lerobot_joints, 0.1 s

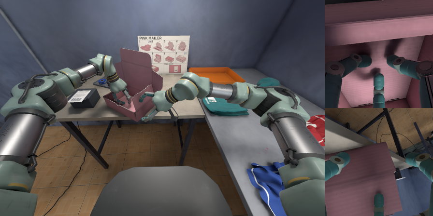R joints 88 29 -82 114 -120 61 143, 493 61 936, 26 68 -69, -43 72 55, 92, tips 0 -57 147, 47 27 148, -45 26 148. L joints 95 27 -95 52 -104 101 -15, 648 210 871, 0 -23 -97, 99 -12 3, 28, tips 0 22 146, 19 -11 146, -19 -11 146. Torso joints 249. Base. Camera 107 -3 1292, 74 -2 -67, -2 -100 0
{"right_j1.pos": 88.0, "right_j2.pos": 29.4, "right_j3.pos": -82.5, "right_j4.pos": 114.2, "right_j5.pos": -119.9, "right_j6.pos": 60.8, "right_j7.pos": 142.5, "right_grip.pos": 65, "right_thumb_x.pos": 0.0, "right_thumb_y.pos": -56.7, "right_thumb_z.pos": 147.0, "right_index_x.pos": 46.6, "right_index_y.pos": 26.5, "right_index_z.pos": 147.9, "right_middle_x.pos": -45.2, "right_middle_y.pos": 26.3, "right_middle_z.pos": 147.6, "left_j1.pos": 94.7, "left_j2.pos": 26.7, "left_j3.pos": -95.5, "left_j4.pos": 51.5, "left_j5.pos": -104.1, "left_j6.pos": 101.4, "left_j7.pos": -14.7, "left_grip.pos": 20, "left_thumb_x.pos": 0.0, "left_thumb_y.pos": 22.4, "left_thumb_z.pos": 146.5, "left_index_x.pos": 18.5, "left_index_y.pos": -10.6, "left_index_z.pos": 146.0, "left_middle_x.pos": -19.0, "left_middle_y.pos": -11.0, "left_middle_z.pos": 146.2, "t1.pos": 249.2, "forward.pos": 0.0, "left.pos": 0.0, "turn_left.pos": 0.0}

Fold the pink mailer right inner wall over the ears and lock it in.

{"right_j1.pos": 90.9, "right_j2.pos": 24.3, "right_j3.pos": -85.7, "right_j4.pos": 109.0, "right_j5.pos": -122.2, "right_j6.pos": 60.7, "right_j7.pos": 141.6, "right_grip.pos": 74, "right_thumb_x.pos": 0.0, "right_thumb_y.pos": -57.1, "right_thumb_z.pos": 146.6, "right_index_x.pos": 49.5, "right_index_y.pos": 28.6, "right_index_z.pos": 146.4, "right_middle_x.pos": -55.6, "right_middle_y.pos": 32.0, "right_middle_z.pos": 145.7, "left_j1.pos": 93.6, "left_j2.pos": 26.8, "left_j3.pos": -95.3, "left_j4.pos": 51.0, "left_j5.pos": -103.8, "left_j6.pos": 100.8, "left_j7.pos": -15.0, "left_grip.pos": 34, "left_thumb_x.pos": 0.0, "left_thumb_y.pos": 22.0, "left_thumb_z.pos": 146.7, "left_index_x.pos": 43.7, "left_index_y.pos": -25.5, "left_index_z.pos": 152.0, "left_middle_x.pos": -19.4, "left_middle_y.pos": -11.1, "left_middle_z.pos": 146.3, "t1.pos": 247.2, "forward.pos": -0.2, "left.pos": 0.0, "turn_left.pos": 0.0}
